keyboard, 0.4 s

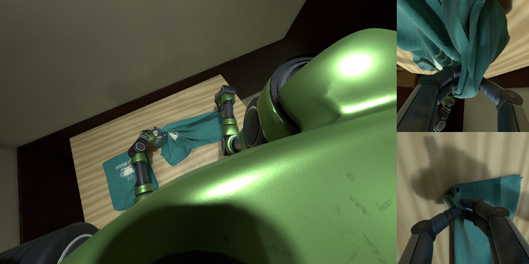R 167 883 526, 11 97 -20, 46 -22 -86, 0, tips 0 -8 144, 12 4 146, -12 5 146. L -239 845 324, 59 67 45, -61 0 79, 8, tips 0 20 145, 12 -4 147, -12 -6 148. Base. Camera 975, 0 93 36, 100 0 0

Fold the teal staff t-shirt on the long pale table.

L> d2 r4 w2 x8 thumb 0 -17 -11 index 0 13 -9 middle 0 13 -9
